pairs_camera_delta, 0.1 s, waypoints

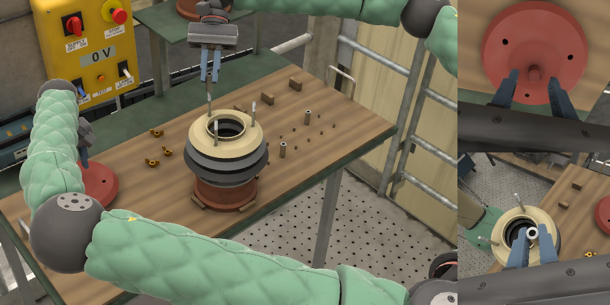R -45 -172 1286, -9 99 -12, -99 -8 6, 14. L -377 37 1377, -1 75 66, -77 41 -48, 44. Base. Camera 1043, 1 -75 -66

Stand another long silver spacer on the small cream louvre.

R: position x=+1 y=+6 z=+6 grip=-14 | L: position x=+0 y=+0 z=+0 rotation rx=-0.1 ry=-0.1 rz=-0.1 | base forward=+0 left=+0 turn_left=-0.1
